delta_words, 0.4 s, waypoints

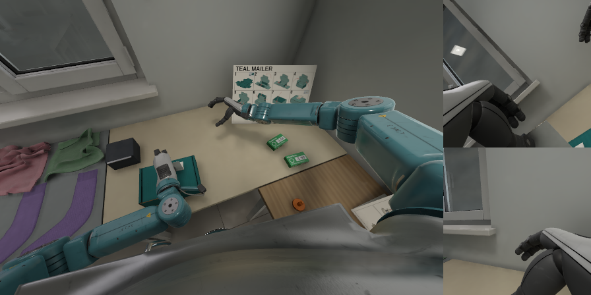R -32 465 498, -80 60 -7, -32 -33 89, 84, tips 14 -2 124, 22 97 125, 4 96 125. L -204 476 268, -32 75 58, 36 66 -65, 26, tips 14 -22 126, 21 -64 125, 4 -63 125. Base. Head -13 56. Camera 643, 0 83 56, 100 0 0

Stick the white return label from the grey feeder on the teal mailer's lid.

R right 14 up 6 away 4 tipaway 0 open 1t500500500i500500500 L left 38 up 17 near 30 tipnear 1 cw 3 tipright 1 close 9t501490499i500500500m500501500 B500500500
